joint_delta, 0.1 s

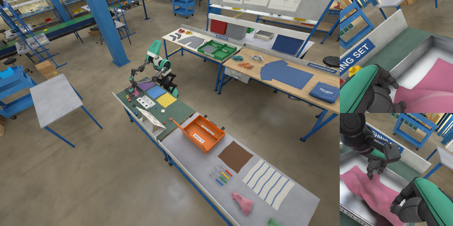R joints 51 26 -30 105 31 -86 38, 597 -114 104, 4 18 -98, 100 4 5, 0, tips 16 45 124, 16 56 127, 6 45 63, -10 43 56, -22 42 51. L joints 72 -2 -40 44 33 -61 15, 716 -14 27, -4 -13 -99, -96 28 1, 17, tips 15 -24 124, 15 -70 125, 6 -43 75, -10 -40 66, -22 -39 59. Torso joints 198. Base. Camera 1342 1902 1656, -36 -52 -78, -72 68 -12

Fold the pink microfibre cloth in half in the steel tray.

Rt506540475i510454470m500500500r500500500l501499500 L498500500499499504502500t500500500i500500500m500500500r500500500l501500500 B500500500
